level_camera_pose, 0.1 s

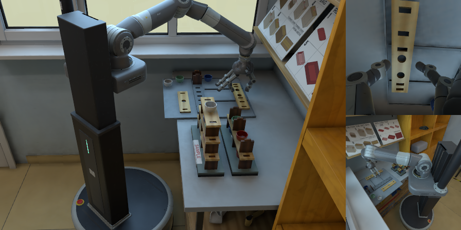R 385 944 1598, -1 100 -1, -100 -1 -7, 58, tips 0 -42 176, 30 124 157, 0 39 178, -30 122 159. Base. Camera 1015, 1 58 82, 100 -1 0
R596736650499600499400499493058t500500500i500500500m500500500r500500500 B500500500

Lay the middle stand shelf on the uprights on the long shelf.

R597737650500600500400500494057t500501500i500501500r500503497
